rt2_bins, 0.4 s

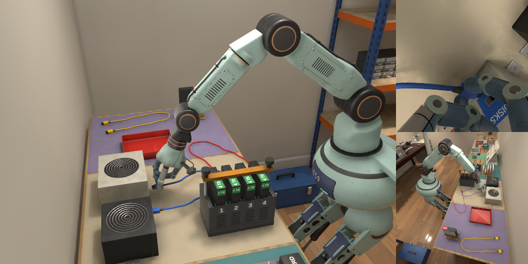R 620 -17 47, 37 2 -93, 93 5 37, 21, tips 0 27 100, 13 4 142, -14 6 143. Base. Camera 688 898 757, -18 -85 -49, -98 22 -2

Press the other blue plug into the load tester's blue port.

0 125 126 107 128 126 139 244 128 128 128 128 128 128 128 128 128 128 128 128
